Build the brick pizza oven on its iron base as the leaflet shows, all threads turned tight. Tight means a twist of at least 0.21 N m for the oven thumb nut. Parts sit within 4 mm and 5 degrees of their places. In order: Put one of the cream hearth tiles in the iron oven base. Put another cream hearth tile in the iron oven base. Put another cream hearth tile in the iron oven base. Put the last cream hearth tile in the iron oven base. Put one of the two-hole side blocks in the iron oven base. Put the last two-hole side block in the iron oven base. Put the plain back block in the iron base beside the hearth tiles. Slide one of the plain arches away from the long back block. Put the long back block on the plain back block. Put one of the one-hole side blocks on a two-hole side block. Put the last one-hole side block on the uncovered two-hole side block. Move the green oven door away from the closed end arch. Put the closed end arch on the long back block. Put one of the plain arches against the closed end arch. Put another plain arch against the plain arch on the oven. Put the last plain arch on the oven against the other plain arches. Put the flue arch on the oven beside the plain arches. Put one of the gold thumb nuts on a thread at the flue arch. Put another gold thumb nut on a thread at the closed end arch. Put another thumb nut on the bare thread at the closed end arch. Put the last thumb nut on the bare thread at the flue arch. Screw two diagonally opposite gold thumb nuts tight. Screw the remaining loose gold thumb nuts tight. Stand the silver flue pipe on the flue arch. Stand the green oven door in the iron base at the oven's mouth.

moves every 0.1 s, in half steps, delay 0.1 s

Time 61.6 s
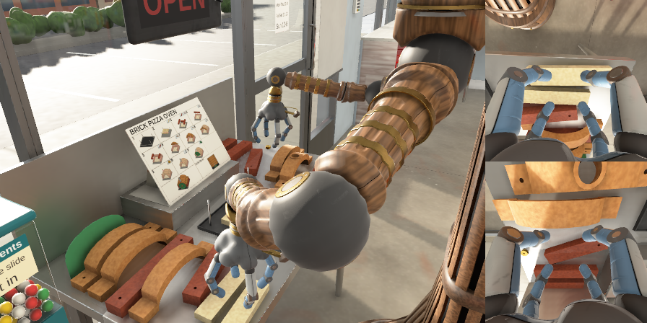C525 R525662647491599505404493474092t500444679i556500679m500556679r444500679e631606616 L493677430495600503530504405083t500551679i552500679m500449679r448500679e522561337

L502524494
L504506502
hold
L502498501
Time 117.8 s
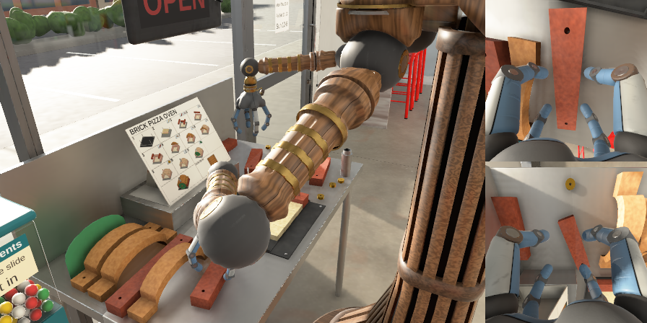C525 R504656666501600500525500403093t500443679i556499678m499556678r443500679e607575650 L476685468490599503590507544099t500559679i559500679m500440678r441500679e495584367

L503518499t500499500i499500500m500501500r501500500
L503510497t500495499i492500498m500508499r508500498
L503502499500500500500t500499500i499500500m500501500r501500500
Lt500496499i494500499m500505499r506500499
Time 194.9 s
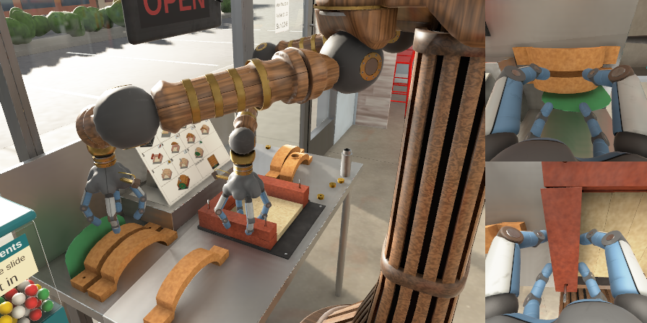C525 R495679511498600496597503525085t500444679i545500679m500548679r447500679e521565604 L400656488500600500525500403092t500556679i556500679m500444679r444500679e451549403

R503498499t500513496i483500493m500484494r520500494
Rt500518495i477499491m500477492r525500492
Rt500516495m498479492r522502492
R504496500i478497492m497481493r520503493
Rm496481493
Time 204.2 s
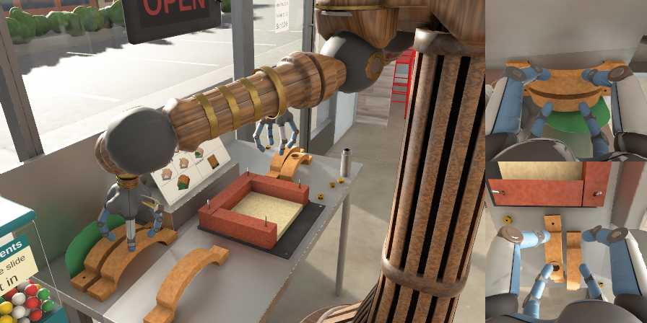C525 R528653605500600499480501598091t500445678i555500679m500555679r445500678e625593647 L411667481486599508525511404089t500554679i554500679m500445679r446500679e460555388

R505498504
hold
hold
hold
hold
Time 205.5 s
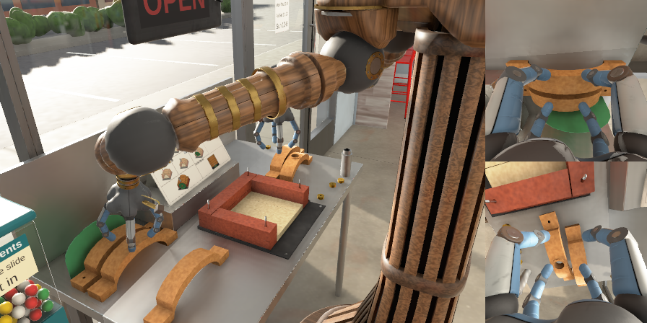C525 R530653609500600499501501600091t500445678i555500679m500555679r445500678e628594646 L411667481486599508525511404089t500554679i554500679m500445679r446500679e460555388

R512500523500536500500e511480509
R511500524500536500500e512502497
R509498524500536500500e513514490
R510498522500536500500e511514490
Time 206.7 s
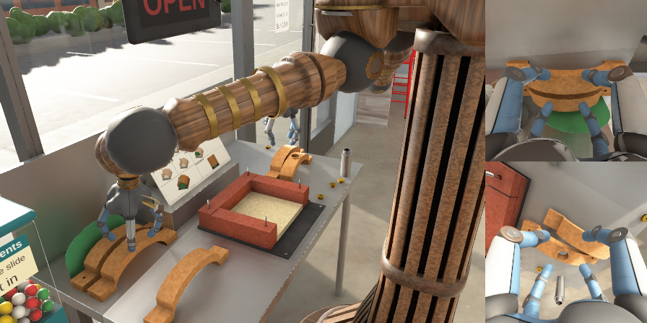C525 R536653626500600499574500568091t500445678i555500679m500555679r445500678e638599641 L411667481486599508525511404089t500554679i554500679m500445679r446500679e460555388

R514500534500536500500e509512489
R514502539502536501500e508512491
R519502543503536499500e510510491
R519504547501534498500e510508491
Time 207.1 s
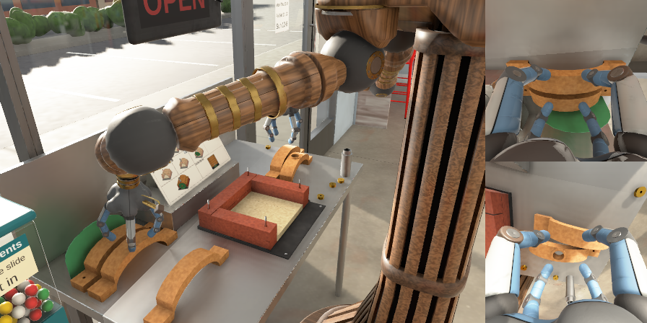C525 R539653635500600500591500541091t500445678i555500679m500555679r445500678e642603637 L411667481486599508525511404089t500554679i554500679m500445679r446500679e460555388

R518510545500524500500e510506491
R517514538502514501500e511502494
R512508523
hold
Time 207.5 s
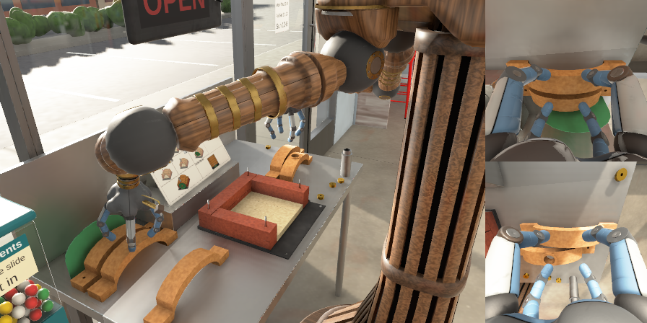C525 R542656644500600500597500525091t500445678i556500679m500555679r445500678e645603636 L411667481486599508525511404089t500554679i554500679m500445679r446500679e460555388

hold
R501498498500500500500
L503502499
L503514499
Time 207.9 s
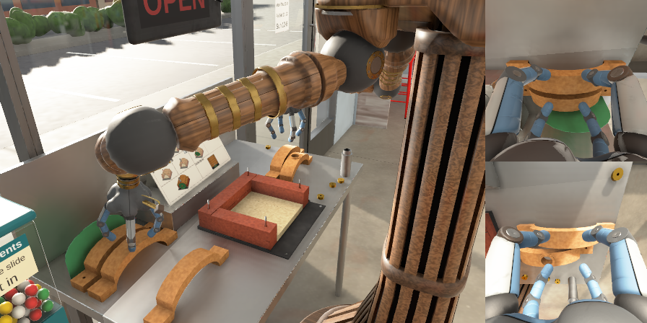C525 R542656644500600500597500526091t500445678i556500679m500555679r445500678e645603636 L411667481486599508525511404089t500554679i554500679m500445679r446500679e460555388

L503526499
L503528499
L504524502
L502518501
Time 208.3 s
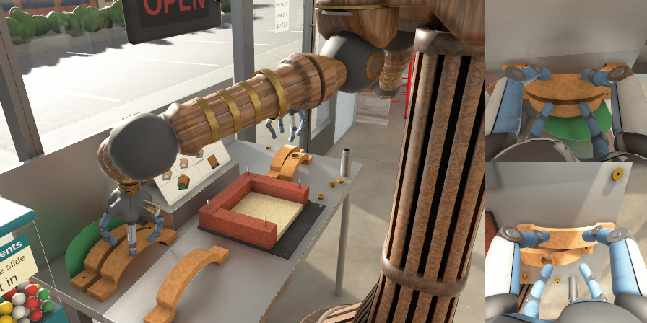C525 R542656644500600500597500526091t500445678i556500679m500555679r445500678e645603636 L412672481487599508525511404089t500554679i554500679m500445679r446500679e460559389

L501516498
L501512498
Lm498499500r499500500
Lr498499500
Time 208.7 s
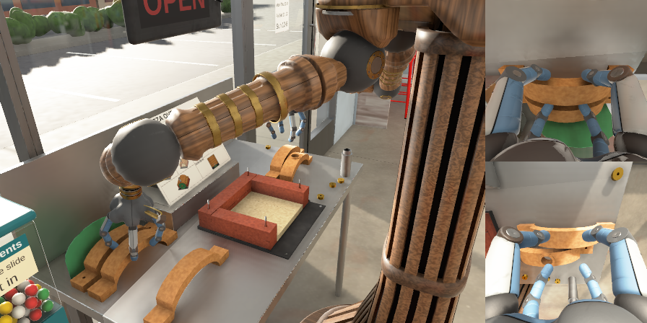C525 R542656644500600500597500526091t500445678i556500679m500555679r445500678e645603636 L412675481486599508525512404088t500554679i554500679m501446678r447500679e460561389

Lt500496500i497500500r500499500
Lt500494500i495500500m499499501
Lt500494500i495500500
Lt500498500i495500500
Lt500500499i495500500
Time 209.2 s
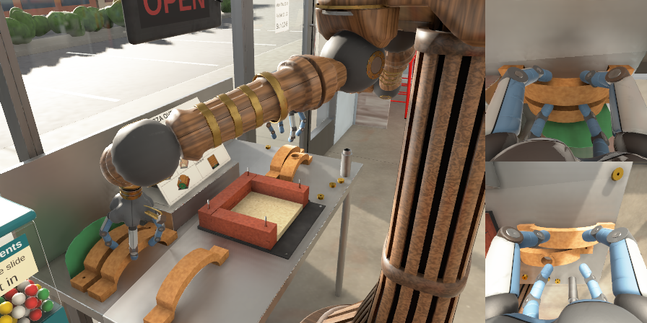C525 R542656644500600500597500526091t500445678i556500679m500555679r445500678e645603636 L412675481486599508525512404084t500549679i549500679m501446679r447500679e460561389

L502502501t500497499i499500500m499502500r501500500
Lt500491497i491499497m499511497r510500497
Lt500485495i482499493m500520494r520500494
L503500499t500482494i477499491m501524492r525501492
L515496491r522502493
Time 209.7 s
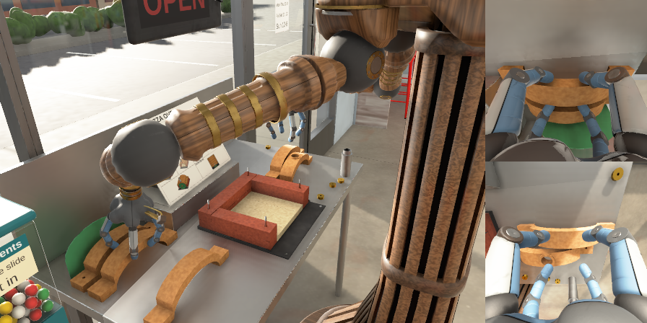C525 R542656644500600500597500526091t500445678i556500679m500555679r445500678e645603636 L412675481486599508525511404077t500547678i546501678m499450678r450498678e460561389

L529494484i481498493m503521493e506492485
L535498480i484496494m504522493r522505493e511494481
L535500480t500490496i488496496m503517495r517504495e509496484
L526500485t500497499i496499499m501506499r506502499e505502493
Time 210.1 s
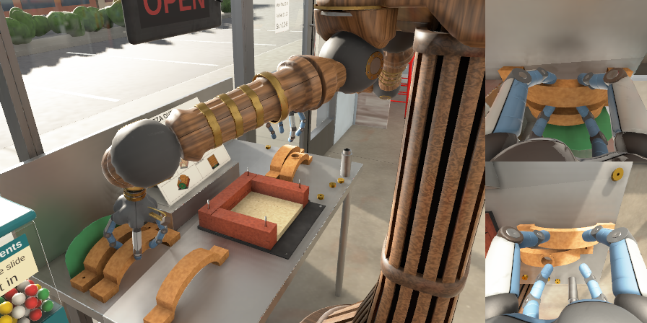C525 R542656644500600500597500526091t500445678i556500679m500555679r445500678e645603636 L416675479485599508525512404074t500544678i542503677m498450678r450496678e462559385

Lt500501500i501500500m500499500r500501500e500502500
Lt500502500i501500500m500499500r499501500
Lt500503500i502500500m501499500r499502500
Lt500503500i503500500m501498500r499502500
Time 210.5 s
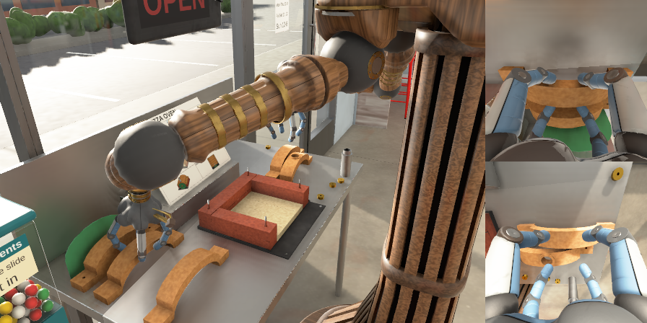C525 R542656644500600500597500526091t500445678i556500679m500555679r445500678e645603636 L418675477486599508525512404077t500545678i543503677m496448678r448495678e463559384

Lt500508500i508499500m502495500r495503500
Li509498501m504493500r493504500
Lt500506501i508498502m505494501r493506501
Lt500503501i506498502m505495501r495506501
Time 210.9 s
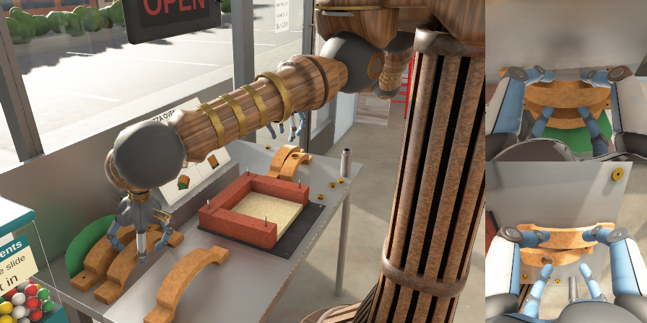C525 R542656644500600500597500526091t500445678i556500679m500555679r445500678e645603636 L418675477486599508525511404092t500553678i551502677m498442678r442497678e463559384

Lr497505501
Li502499500m503499500r499504500
Lr500504500
Lm502501500r501503500
Lr502503500
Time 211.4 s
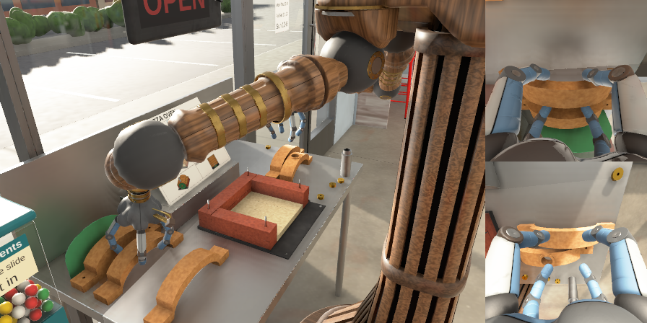C525 R542656644500600500597500526091t500445678i556500679m500555679r445500678e645603636 L418675477486599508525511404097t500555679i555500679m500438679r438500679e463559384

L501496498m502502499r503503499
L497484501m502503499
L491470505t500497500i497500500m501501499r501501499
L489458504t500492500i492500500m499500500r500499500
L489454504500498500500t500488500i488500500r499498500
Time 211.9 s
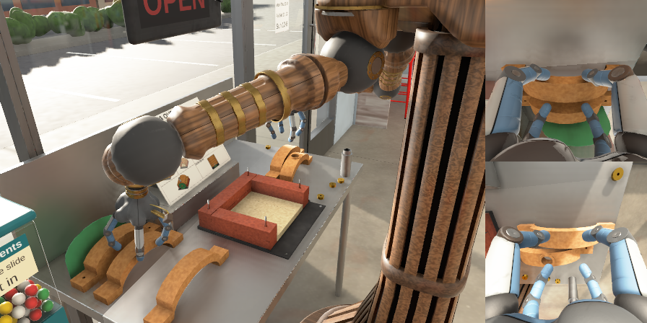C525 R542656644500600500597500526091t500445678i556500679m500555679r445500678e645603636 L417671478486599508525511404094t500553679i554500679m502440678r440502678e462558385

L484456506502486496500t500488500i488500500
L477458508502474494500t500488500i488500500r499499500
L475466507502468494500t500488500i488500500e488492517
L477474508502466494500t500488500i488500500e488494519
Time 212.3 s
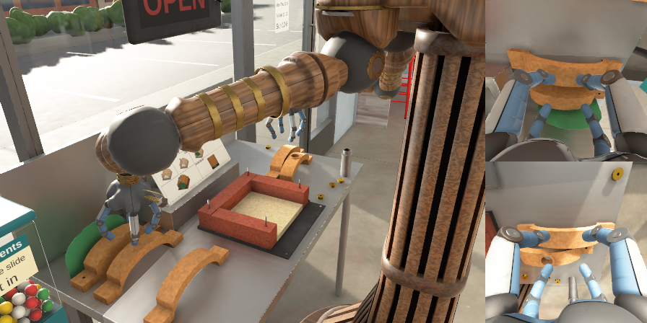C525 R542656644500600500597500526091t500445678i556500679m500555679r445500678e645603636 L412661479488599507541511410077t500536679i538500679m501439679r439500678e461553386

L479480508502464494500t500499500i495500500m499501500r501500500e490502518
L481482509502464496500t500497498i494500497m500510499r510500499e489504519
L480484507502464496500t500497500i498500500m500502500r502500500e489506519
L477484508502464496500i496500500m500505500r505500500e489506519
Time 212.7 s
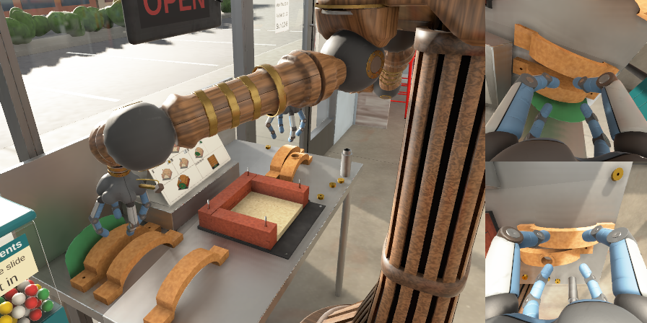C525 R542656644500600500597500526091t500445678i556500679m500555679r445500678e645603636 L408658481490599506563511423067t500531678i530500678m500444678r443500678e459553388

L477484508502464496500t500497501m500508501r508500501e488504523
L477486508502464494500i497500500m500511500r511500500e487504525
L475488507500466496500m500512500r511500500
L477486508500466496500m500512500r512500500
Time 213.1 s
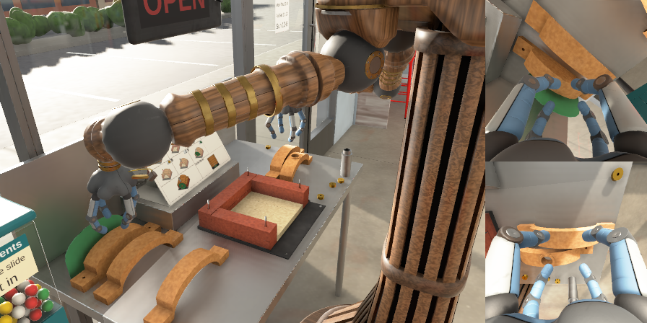C525 R542656644500600500597500526091t500445678i556500679m500555679r445500678e645603636 L402655483493600504582508444055t500527679i527500678m500452679r452500679e457554392

L476486509502464496500m500512500r511500500
L477488508502464496500m500512500r512500500
L477490508499464497500m500512500r512500500e484498532
L475490507499464497500t500497499i496500499m500504499r503500499
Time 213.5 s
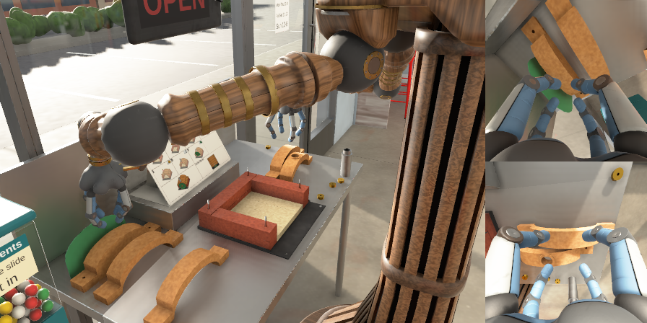C525 R542656644500600500597500526091t500445678i556500679m500555679r445500678e645603636 L396652485496600503596505472039t500527679i527500678m500468679r467500679e454554398

L475488509499464497500t500491495i487500494m500510494r510500494
L476490509500464496500t500501500i501500501m500503500r504500500
L475490509499464497500t500499499i498500499m500505499r505500499
L473492508499464497500t500496498i494500497m500510497r509500497e487500536
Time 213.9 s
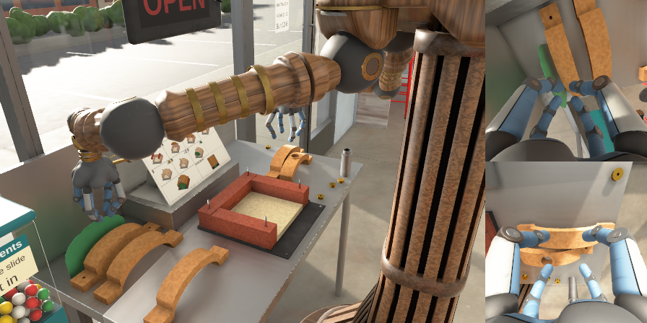C525 R542656644500600500597500526091t500445678i556500679m500555679r445500678e645603636 L391650487498600501600502496030t500523677i522500677m500474677r473500677e452555403

L470494509499464497500t500489495i485500492m500516492r515500493e484496541
L467496512499468497500t500504502i505500502m500496502r495500502
L467508510500478500500t500509504i512500505m500490505r492500505
L473518508499490502500m500489506
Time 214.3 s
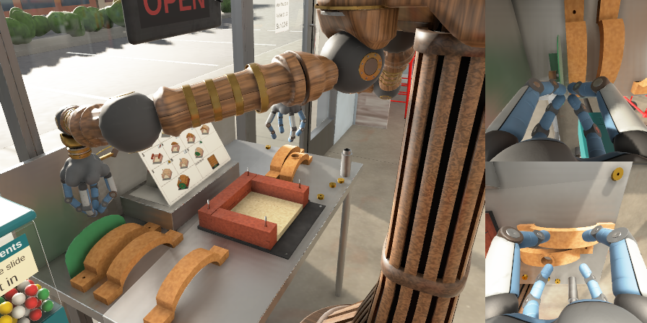C525 R542656644500600500597500526091t500445678i556500679m500555679r445500678e645603636 L383650489501600500598499522020t500521676i517500674m500481675r479500675e449555410

L485514504499496502500i506500503
Lt500501501
hold
hold
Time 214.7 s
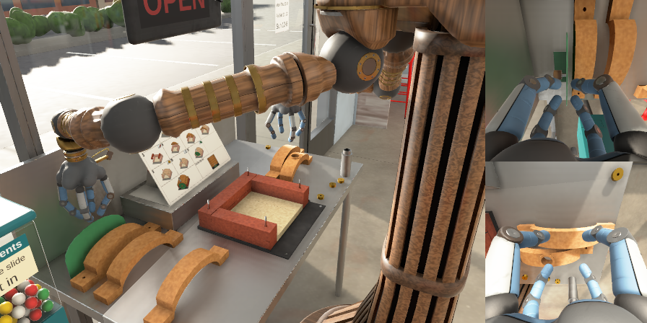C525 R542656644500600500597500526091t500445678i556500679m500555679r445500678e645603636 L380652490500600500597500525034t500527679i527500679m500474679r473500678e448557415

L502516496
L499534497
L501540498
L501534498
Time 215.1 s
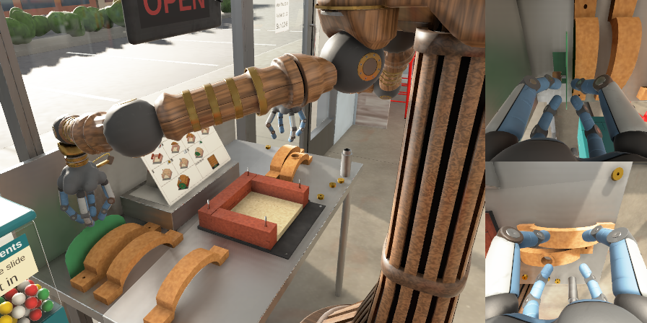C525 R542656644500600500597500526091t500445678i556500679m500555679r445500678e645603636 L380657490500600500597500525034t500527679i527500679m500474679r473500678e449559415

L503528499
L503522499e497510516
L503512499
hold
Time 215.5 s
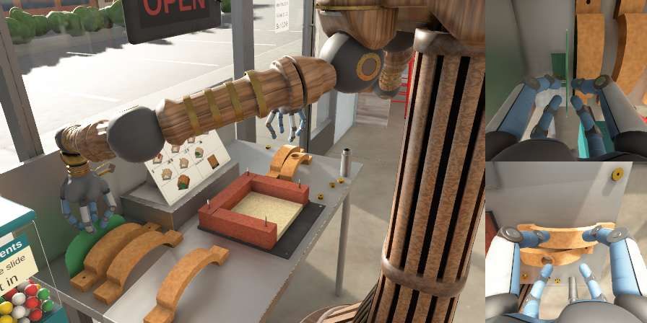C525 R542656644500600500597500526091t500445678i556500679m500555679r445500678e645603636 L380664490500600500597500525034t500527679i527500679m500474679r473500678e449563417

hold
L501498498t500497500i497500500m500503500r502500501
Lt500494500i495500500m500505500r504500501
Li495500500m500505500r505500500
Lt500494500i494500500m500505500r506500500
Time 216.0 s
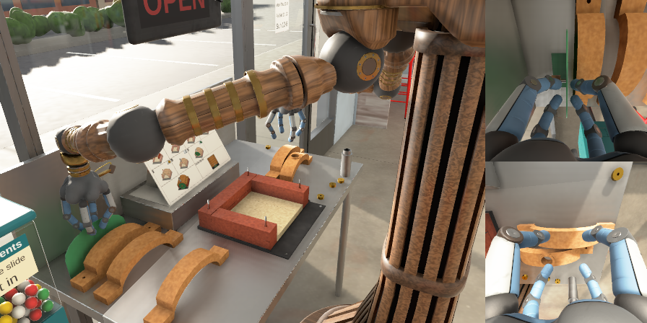C525 R542656644500600500597500526091t500445678i556500679m500555679r445500678e645603636 L380664490500600500597500525029t500524679i525500679m500476679r474500679e449563417

Lt500494500i494500500m500505500r506500500
Lt500494500i494500500m500505500r506500500
Lt500494500i494500500m500506500r506500500
Lt500499499i494500499m500506499r506500499
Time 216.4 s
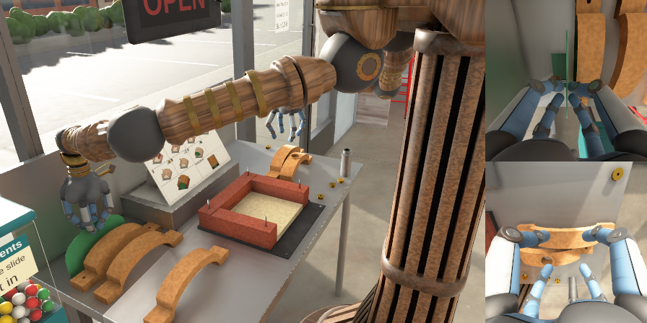C525 R542656644500600500597500526091t500445678i556500679m500555679r445500678e645603636 L380664490500600500597500525016t500517679i518500679m500481679r481500680e449563417

Li494500499m500506499r507500499
Li494500500m500506500r502500499
Li495500500
Li499500500m500506500
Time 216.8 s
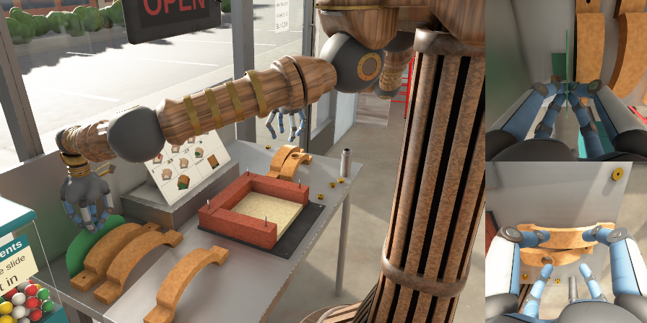C525 R542656644500600500597500526091t500445678i556500679m500555679r445500678e645603636 L380664490500600500597500525010t500517679i512500680m500487679r485501680e449563417

Lt500495497i491500495m500508495r510498495
Lt500484491i476499484m500523484r525498485
Lt500475484i463499472m500535472r537498474
Lt500474482i461499467m501538468r538497470
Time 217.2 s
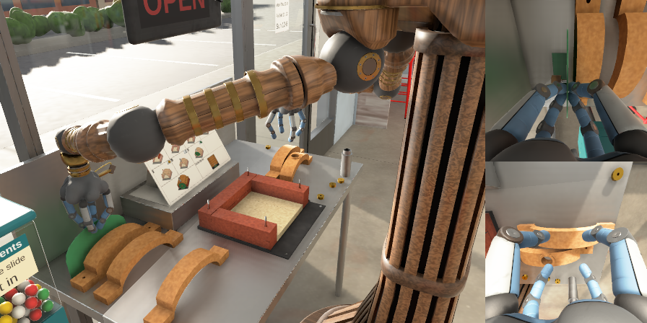C525 R542656644500600500597500526091t500445678i556500679m500555679r445500678e645603636 L380664490500600500597500525005t500515678i510501679m499490679r488503678e449563417

L501494498t500475483i461500468r536496472
L501482498i462500469m501537470
L501466498
L503450499r535495473
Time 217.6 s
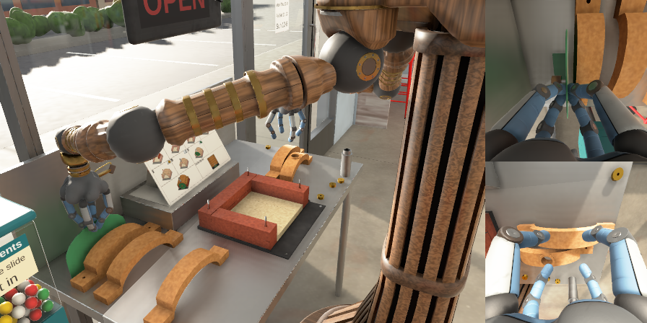C525 R542656644500600500597500526091t500445678i556500679m500555679r445500678e645603636 L380663490500600500597500525003t500513677i509500679m499491679r489503678e449563416

L504442500
L504426500e494468498
L502414501e494460498
L501412498501504498500e494458499
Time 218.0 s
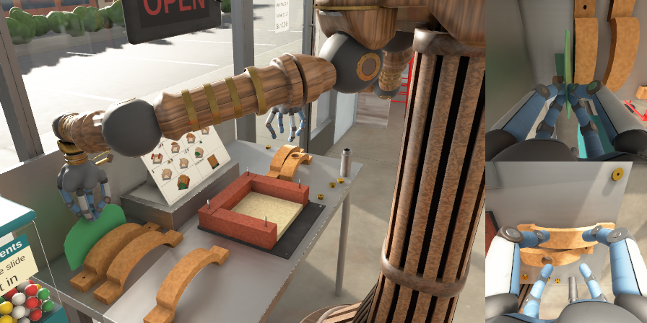C525 R542656644500600500597500526091t500445678i556500679m500555679r445500678e645603636 L380652490500600500597500525003t500513677i509500679m499490679r489503678e449557414

L501418498501512498500t500477484i461501468m502537469r535494473e492456503
L503430499500522500500e494464504
L506440501500532500500e497472503
L509452499500536500500e500478500
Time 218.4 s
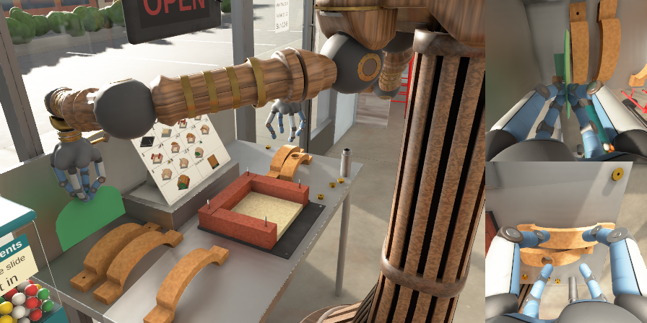C525 R542656644500600500597500526091t500445678i556500679m500555679r445500678e645603636 L380636490500600500599500515003t500513677i509500679m499490679r489503678e448548411

R503500499 L514460497500538500500r535492473e497480501
L521466496500538500500e500486496
L524470495500536500500e501492494
L526472496500536500500e501488494
